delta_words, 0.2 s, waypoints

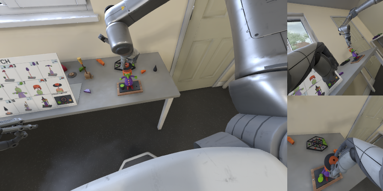R -94 363 490, -28 95 13, 51 4 86, 17, tips 15 25 123, 19 69 124, 7 47 72, -11 46 63. L -442 409 149, 45 62 64, -30 78 -55, 0, tips 23 -48 87, 19 -52 134, 7 -47 80, -11 -44 71. Base. Camera 552, 0 80 60, 100 0 0

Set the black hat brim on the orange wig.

R down 9 tipaway 0 close 15t500504499i501496499m500500500r500500500 L right 0 tipaway 0t500499500i500500500m500500501r500500500 B499501500
